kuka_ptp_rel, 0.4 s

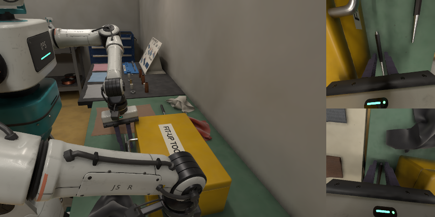R joints 97 67 -122 79 104 -65 6, 463 -471 14, 0 8 -100, -2 100 8, 28. L joints 95 -5 -116 92 -92 65 9, 383 -71 14, 10 1 -99, -99 -3 -10, 27. Torso joints 360. Base. Camera 373 -701 511, 22 86 -46, 97 -23 3

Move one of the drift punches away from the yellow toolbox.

R: PTP_REL {A1 0.30, A2 0.18, A3 0.04, A4 0.38, A5 -0.31, A6 -0.24, A7 0.33}
R: GRIP(0.0)
L: PTP_REL {A1 0.21, A2 0.13, A3 0.12, A4 0.29, A5 0.09, A6 0.11, A7 0.09}
L: GRIP(0.0)
